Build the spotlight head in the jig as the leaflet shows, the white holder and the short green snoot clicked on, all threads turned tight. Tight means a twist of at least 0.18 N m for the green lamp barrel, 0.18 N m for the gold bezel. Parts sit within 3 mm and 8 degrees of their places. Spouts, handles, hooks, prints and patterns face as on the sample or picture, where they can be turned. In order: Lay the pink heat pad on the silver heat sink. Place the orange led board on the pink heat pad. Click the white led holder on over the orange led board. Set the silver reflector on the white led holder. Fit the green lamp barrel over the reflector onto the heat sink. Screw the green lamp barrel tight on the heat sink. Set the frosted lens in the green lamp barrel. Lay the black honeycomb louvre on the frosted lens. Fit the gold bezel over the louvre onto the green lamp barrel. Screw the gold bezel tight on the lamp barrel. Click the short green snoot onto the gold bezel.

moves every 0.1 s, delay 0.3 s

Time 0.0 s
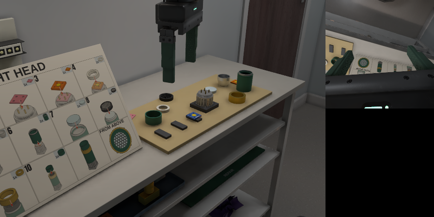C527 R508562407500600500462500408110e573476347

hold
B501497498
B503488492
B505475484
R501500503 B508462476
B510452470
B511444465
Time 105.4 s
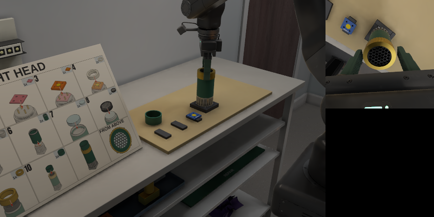C527 R536611526500600500494500600070e566494460

R500499499500440500500
R500499499500440500500
R501500499500440500500
R501500499500440501500
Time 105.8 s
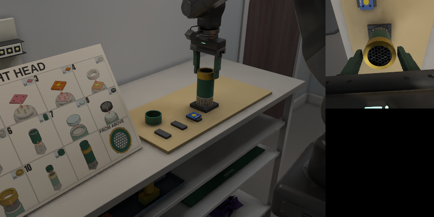C527 R536610526500600500419500559070e566494460

R500499499500440500500
R500499499500440500500
R500499499500440500500
R501499499500440500500
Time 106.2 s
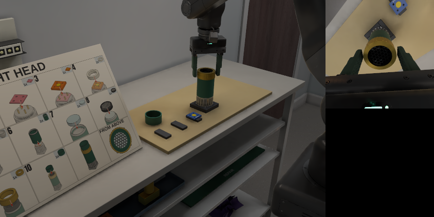C527 R536611526500600500403500475070e566494460

R501499499500440500500
R500499499500440500500
R500499499500440500500
R500500499500440500500
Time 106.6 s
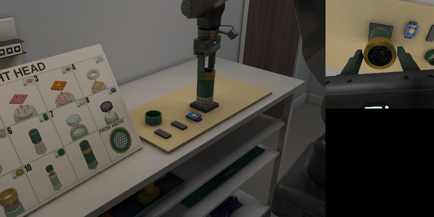C527 R536611526500600500458500409070e566494460

R501500499500440500500
R501499499500440501500
R500499499500440501500
R500499499500440500500
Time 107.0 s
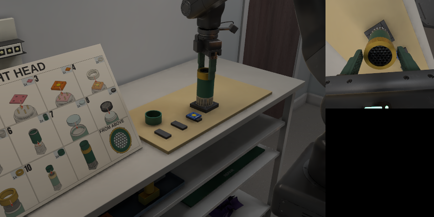C527 R536611526500600500543500410070e566494460

R500499499500441500500
R500499499500452500500
R501499499500467500500
R501499499500482500500
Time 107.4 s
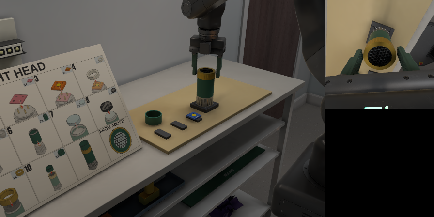C527 R536611526500600500597500476070e566494460

hold
hold
R500500499500500501485
hold
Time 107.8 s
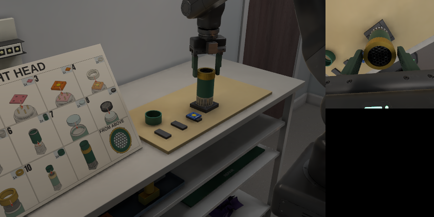C527 R536610526500600500596500528070e566494460

hold
hold
hold
hold
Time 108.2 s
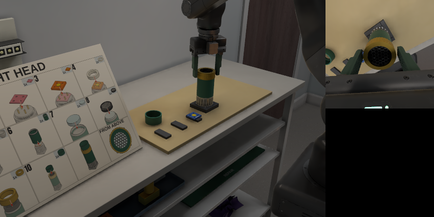C527 R536611526500600500596501529070e566494460

R500499499501501500500
R500499499501513500500
R500499500500529500500
R501499500500543500500
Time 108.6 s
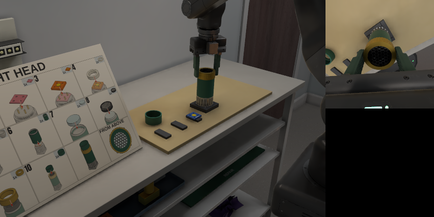C527 R536611526500600500596500529059e566494460

R501499499500553500500
R501499499501558500500
R500499499500560499500
R500499499500560499500
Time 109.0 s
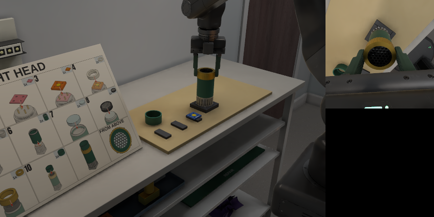C527 R536611526500600500598500482059e566494460

R500499499500559499500
R500499499500500500500
hold
hold
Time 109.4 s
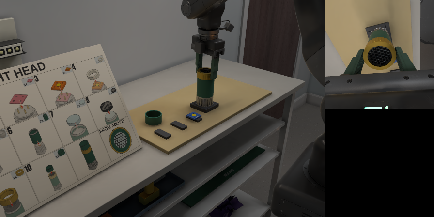C527 R536611526500600500551500414061e566494460

hold
hold
R501499499500502500500
R501499499500509500500
R501499499500519500500
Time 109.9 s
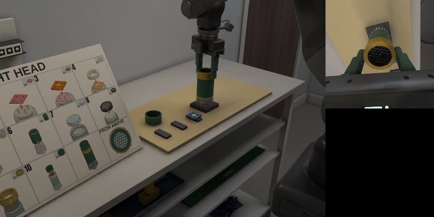C527 R536611526500600500560500420059e566494460

R500499499500527500500
R500499499500530500500
R500499499500520500500
hold
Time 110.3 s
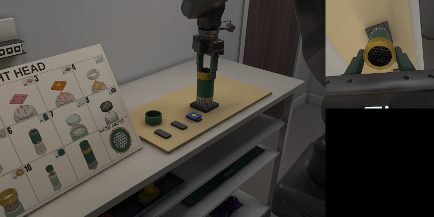C527 R536611526500600500549500413059e566494460

hold
R501499499500504500512
hold
hold
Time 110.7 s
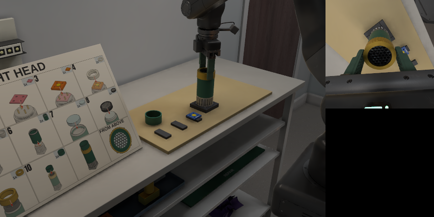C527 R536611526500600500525500403060e566494460

hold
hold
hold
R500498499
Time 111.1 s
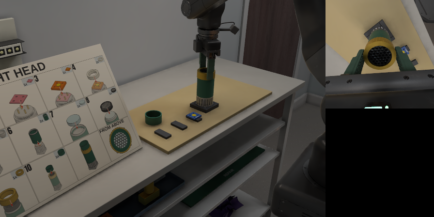C527 R536611526500600500524500403064e566494460

R499488499
R496478497
R485474489
R471479479
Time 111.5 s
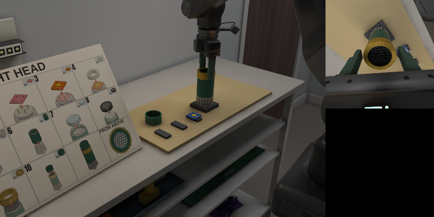C527 R536610526500600500522500402072e566494460

R459495473
R453512470
R453524469
R455530469
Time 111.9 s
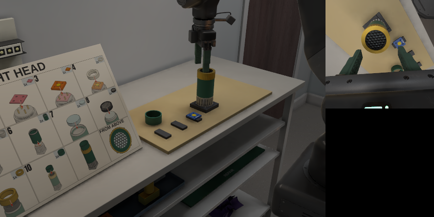C527 R530601522500600500522500402072e566491454

R457534471
R459535473
R465533477
R473529481
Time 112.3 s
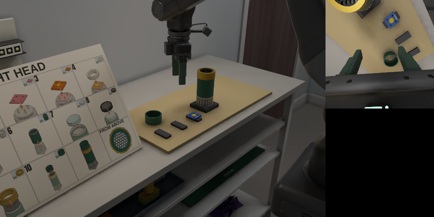C527 R510610510501600500522500402072e555495451

R482523487
R490517492
R496509497
hold
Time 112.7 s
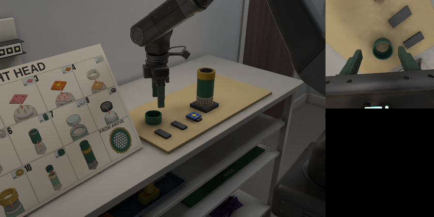C527 R495624500501600500522500402072e542503450

hold
hold
hold
hold
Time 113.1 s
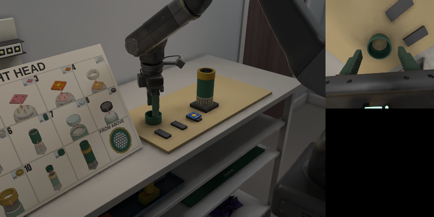C527 R492629498500600500522500402072e538506450

R502499500
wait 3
R500507500
R500514500
R500517500
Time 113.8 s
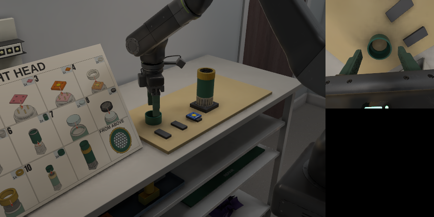C527 R492629498500600500522500402072e538506451

R501514500
R501511499
R501508499
hold
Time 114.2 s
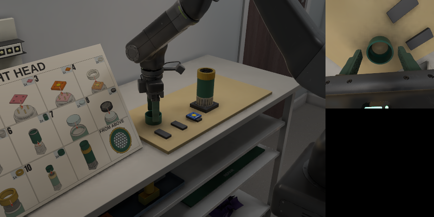C527 R492635498500600500522500402072e536509452

R501500500
hold
hold
R500499500500500501460
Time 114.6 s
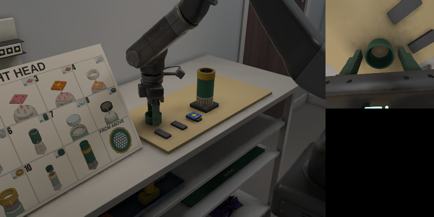C527 R492638498500600500522500402072e535511453

R500499500500500501460
R501499499501500500460
R501499499501500500460
R501499499500500500490
R501500500500500500490
R501498500500500500490
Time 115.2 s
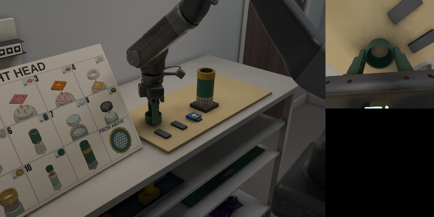C527 R492638498500600500522500402053e535510453

R501489500
R503478501
R510467505
R518461510
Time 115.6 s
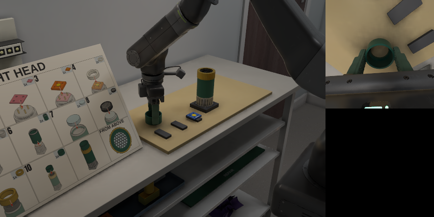C527 R492637498500600500522500402053e535510453

R526458516
R531459519
R535461521
R537464523
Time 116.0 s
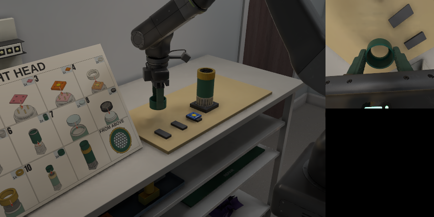C527 R497623501499600501522501402053e542503451

R538467524
R540469525
R542473526
R543478526
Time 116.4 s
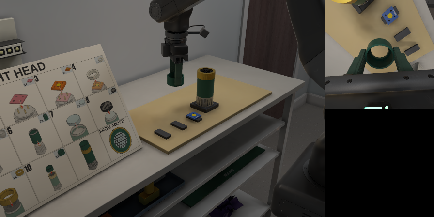C527 R512607511499600500522501402053e555495451

R539489523
R533499519
R520508512
R510512505
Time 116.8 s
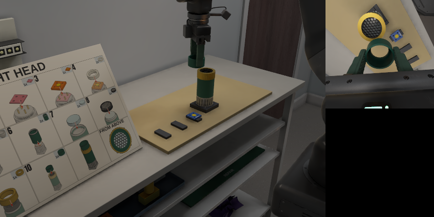C527 R529597522499600500522501402053e567490452

R503509500
hold
R500499499
hold
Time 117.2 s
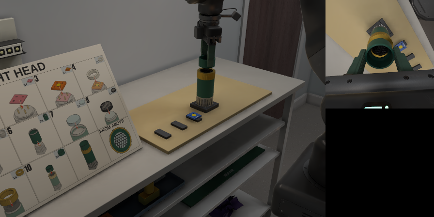C527 R537600527500600500522500402053e569491456

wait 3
R500499499
hold
hold
R500502498
R500506498499500500500
R500507498
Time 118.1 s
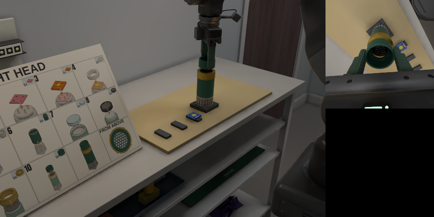C527 R536601527500600500522501402053e569491456

R500506499
R500505499
R500506499
R501507499
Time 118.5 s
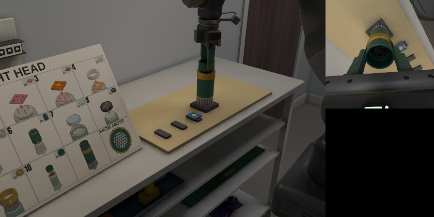C527 R536603526500600499522500402053e568492457

R501511499
R500514499
R500517499
R500519499
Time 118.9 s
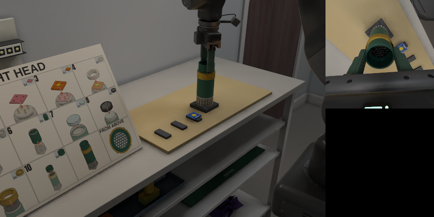C527 R536604526500600500522500402053e568492458

R500520499
hold
hold
R501513499
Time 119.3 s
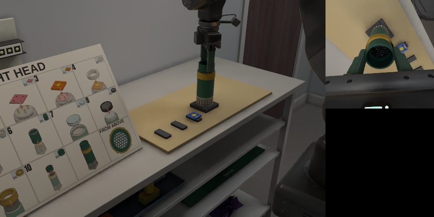C527 R536604526499600500522501402053e568492458

R501507499
R500504499
R500501499
hold
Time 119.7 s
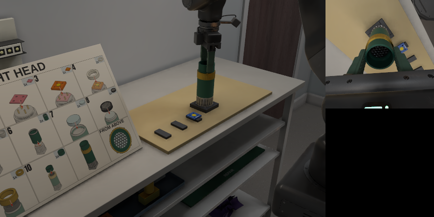C527 R536605526499600500522500402053e568493458

hold
R500499499500500500500
hold
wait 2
R501499499500500500524
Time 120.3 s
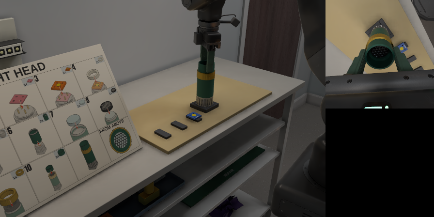C527 R536604526500600500522500402053e568492458

hold
hold
hold
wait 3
R500493499
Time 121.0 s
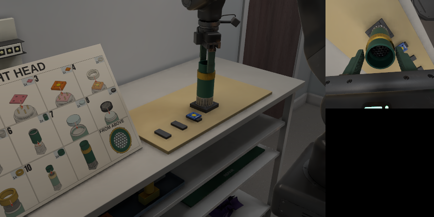C527 R536604526500600500522500402074e568492458

R500483498
R501471498
R501464499
R501465499
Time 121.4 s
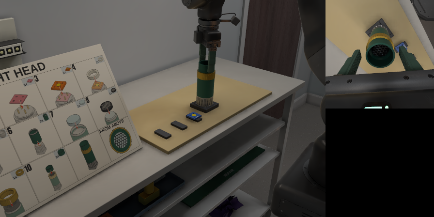C527 R536602526500600500522500402077e568492457

R500472499
R500484499
hold
R501499499
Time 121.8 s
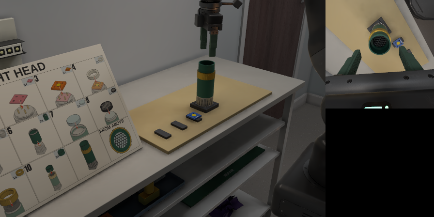C527 R536589526500600500522500402077e572488452

hold
hold
R500499499
hold
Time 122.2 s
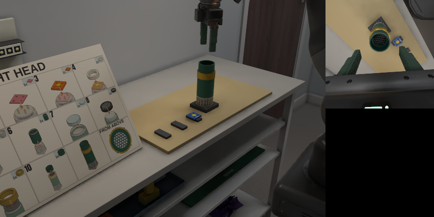C527 R536586526500600500522500402077e573488451

hold
hold
hold
hold
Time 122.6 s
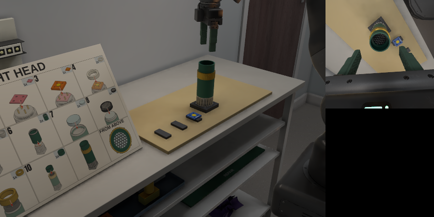C527 R536586526500600500522500402077e573488451

hold
hold
hold
hold
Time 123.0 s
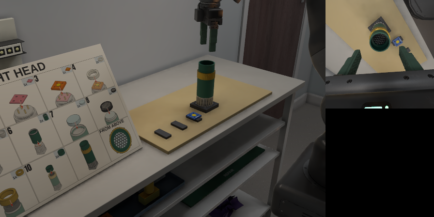C527 R536586526500600500522500402077e573488451

done
